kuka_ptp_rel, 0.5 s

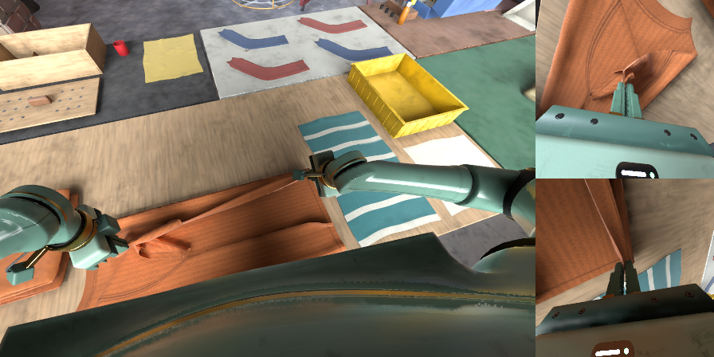R joints 36 54 -70 127 43 -86 3, 399 -206 860, 51 6 -86, 85 9 52, 6. L joints 29 73 -52 139 90 -103 30, 281 298 908, 2 1 -100, 90 44 3, 3. Torso joints 372. Base. Camera 119 -13 1391, 48 -10 -87, -20 -98 0

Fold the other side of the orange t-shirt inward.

R: PTP_REL {A1 -4.69, A2 1.14, A3 -1.46, A4 0.98, A5 -10.62, A6 3.52, A7 2.55}
R: GRIP(7.2)
L: PTP_REL {A1 -9.28, A2 0.67, A3 -3.93, A4 2.26, A5 -15.24, A6 7.02, A7 10.06}
L: GRIP(0.5)
